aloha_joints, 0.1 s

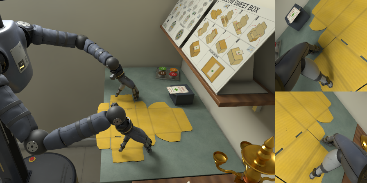R joints 34 25 -8 81 31 -83 -6, 624 -325 21, -12 -3 -99, 98 18 -12, 96, tips 15 -12 123, 21 106 124, 3 108 125, -13 107 122, -28 104 102. L joints 71 26 -86 83 50 -65 54, 621 80 21, -12 2 -99, -98 16 12, 96, tips 15 12 123, 21 -106 124, 3 -108 125, -13 -107 122, -28 -104 102. Torso joints 722. Base. Camera 534 -965 717, 12 84 -53, 99 -12 4
[1.243, 0.458, -1.493, 1.441, 0.870, -1.128, 0.936, 1.00, 0.015, 0.012, 0.123, 0.021, -0.106, 0.124, 0.003, -0.108, 0.125, -0.013, -0.107, 0.122, -0.028, -0.104, 0.102, 0.598, 0.441, -0.145, 1.412, 0.536, -1.443, -0.108, 1.00, 0.015, -0.012, 0.123, 0.021, 0.106, 0.124, 0.003, 0.108, 0.125, -0.013, 0.107, 0.122, -0.028, 0.104, 0.102, 0.722, 0.000, 0.000, 0.000]

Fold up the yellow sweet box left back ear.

[1.251, 0.474, -1.515, 1.489, 0.880, -1.143, 0.969, 1.00, 0.015, 0.012, 0.123, 0.021, -0.106, 0.124, 0.005, -0.107, 0.126, -0.013, -0.107, 0.122, -0.028, -0.104, 0.102, 0.565, 0.449, -0.138, 1.466, 0.542, -1.473, -0.091, 1.00, 0.015, -0.012, 0.123, 0.021, 0.106, 0.124, 0.004, 0.106, 0.125, -0.013, 0.107, 0.122, -0.028, 0.104, 0.102, 0.722, 0.000, 0.000, 0.000]
